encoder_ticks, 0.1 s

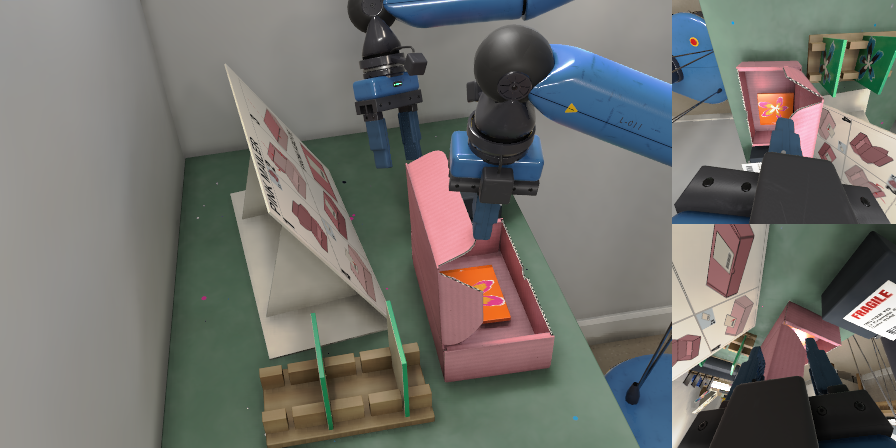R joints 7 36 53 28 -95 47, 624 -175 173, -5 48 -87, -80 -54 -25, 53. L joints -11 23 93 6 -110 93, 565 95 246, 8 -12 -99, 98 -19 10, 0. Torso joints 820. Base. Camera 749 745 815, -1 -77 -64, -99 10 -10
2126,2455,2653,2370,965,2584,53,1918,2307,3103,2118,799,3101,0,820,0,0,2048

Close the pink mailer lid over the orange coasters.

2126,2456,2650,2369,966,2583,53,1992,2301,3104,2183,800,2969,40,821,0,0,2048
